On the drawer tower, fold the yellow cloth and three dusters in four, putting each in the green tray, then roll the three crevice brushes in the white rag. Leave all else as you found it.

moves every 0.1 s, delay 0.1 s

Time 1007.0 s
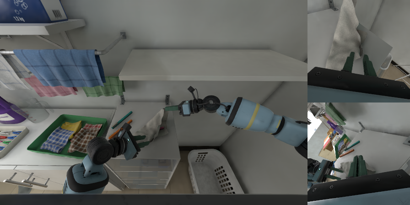C543 R513606346412541525543546578002e616571280 L489624310566560545557500418026e426632226 E500543

L510502504497502504500e521500510
L508507504e518501500
L506511504500500501503e512501494
L503512502e504501493
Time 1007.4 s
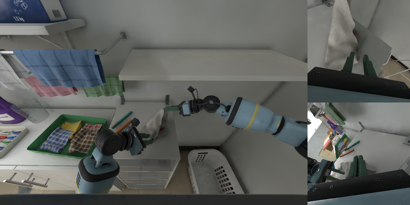C543 R513606346412541525543546578002e616571280 L493624311563567540554500416026e436632231 E500543

L501511501
L500510500
L500507500
hold
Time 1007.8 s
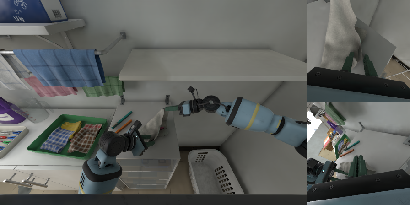C543 R513606346412541525543546578002e616571280 L494629312562567540554500416029e437632229 E500543

hold
L500501500500500500497
hold
hold
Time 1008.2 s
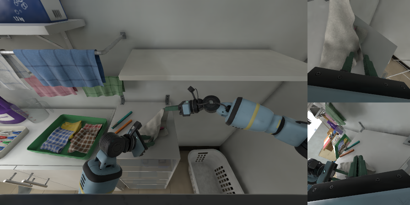C543 R513606346412541525543546578002e616571280 L494630312562567540554500416027e437632228 E500543

hold
hold
L500500500500500500490
hold
hold
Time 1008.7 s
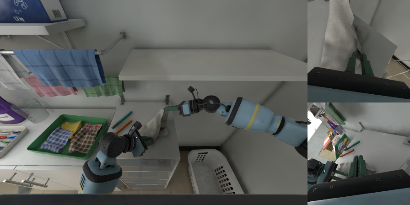C543 R513606346412541525543546578002e616571280 L494630312562567540554501416016e437632228 E500543

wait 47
L500500500500500500492
L500499500500500500492
L500500500499500500495
hold
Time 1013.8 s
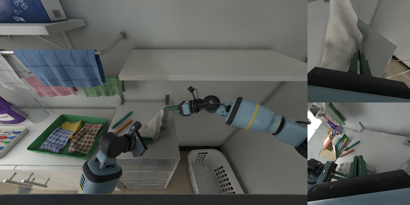C543 R513606346412541525543546578002e616571280 L494629312563567540554501416006e437632228 E500543

hold
hold
hold
L499503500500500500490
hold
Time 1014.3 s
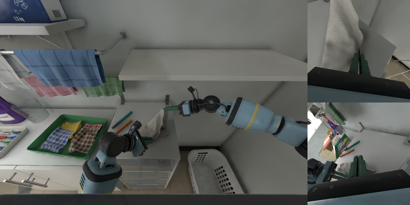C543 R513606346412541525543546578002e616571280 L494629312563566540554500416004e437632229 E500543

hold
L500504500
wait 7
L499500499
L499496499498500501500
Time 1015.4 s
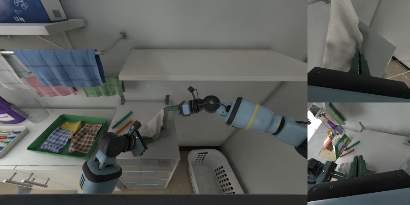C543 R513606346412541525543546578002e616571280 L494629312563566541554501416004e437632228 E500543

L499492500498500501500
L498487500499500501500
L496485501500501500500
L494486502500502499500
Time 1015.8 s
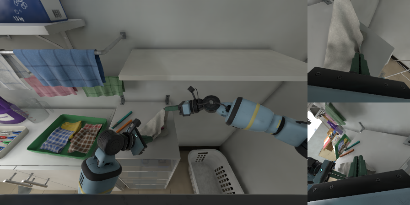C543 R513606346412541525543546578002e616571280 L493625312562568540554500416003e437632231 E500543

L490487503500503499500
L487488504500503499500
L485490505501503499500
L484492505501503499500
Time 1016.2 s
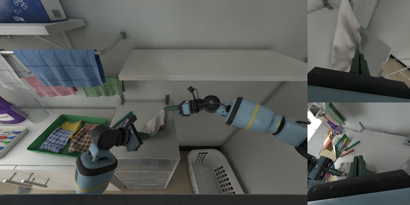C543 R513606346412541525543546578002e616571280 L489620313564567537551499414003e436631235 E500543

L486494505
L490496504500501499500
L494499502
hold
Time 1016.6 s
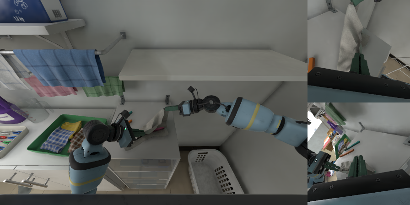C543 R513606346412541525543546578002e617571280 L484617315566565536548499412003e432630238 E500543

L500500500
hold
L500499501
R501500500499500500500 L498497503
R503500500498501501500 L497494506500500498500
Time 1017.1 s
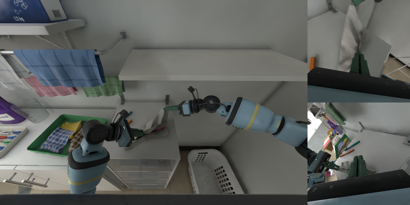C543 R513606346412541525543546578002e616571280 L483617315567565536548499412003e432630239 E500543

R505500501497502501500 L495491510501500497500
R507500502496503502500 L494488513501500496500e495496513
R507500503495504502500 L493487515500500496500e495495515
R507500503494504502500 L493488515500500496500e498496515
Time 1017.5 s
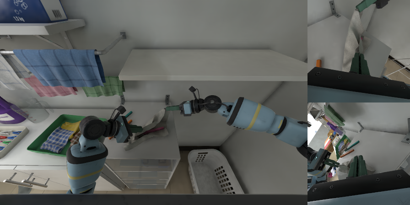C543 R515606346412540525544550575002e617571279 L481613319569562537548498412003e431629243 E500543

R507500503494503502500 L493490515501500496500
R507501504494503502500 L494493516501500495500
R506499504494504502500e502494500 L495495517500499496500
R506500505493505502500 L496499516499499497500
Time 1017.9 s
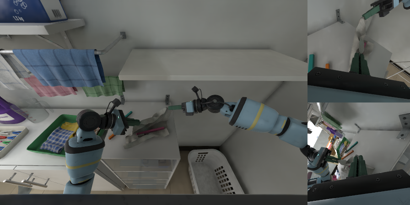C543 R518606348412540526547557568002e618571278 L478609326573558537548496412003e430627248 E500543

R506502506492506502500 L496501516499498498500
R506504506491506502500 L496502516499498498500
R505504507491506503500 L497503516499498498500
R505505508491507503500 L497504516499497498500
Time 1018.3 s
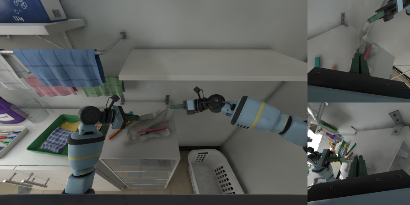C543 R520606350413541529550566556002e619569278 L476609333574555538550493414003e431626252 E500543

R505507509491507503500 L497505516499497498500
R504506509491507503500 L497505516
R503508509491506503500 L498506515499498499500
R502507510491506503500 L499505514499497498500
